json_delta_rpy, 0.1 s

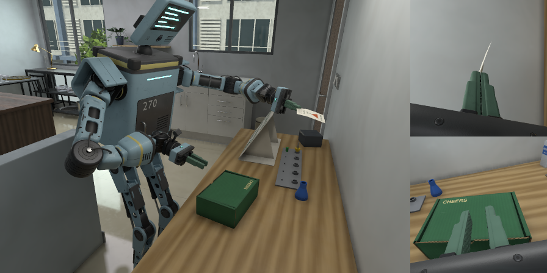R 444 -165 166, 96 6 -26, 9 -99 8, 21. L 702 165 355, 84 -54 -11, -17 -5 -99, 0. Base. Camera 879 -932 614, -46 82 -35, 87 49 2

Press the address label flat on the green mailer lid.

{"right": {"position": {"x": 10.7, "y": -0.4, "z": 1.8}, "rotation": {"roll": -3.6, "pitch": 3.0, "yaw": 3.9}}, "left": {"position": {"x": -12.2, "y": -16.6, "z": -12.8}, "rotation": {"roll": 0.2, "pitch": -0.4, "yaw": -1.3}}}
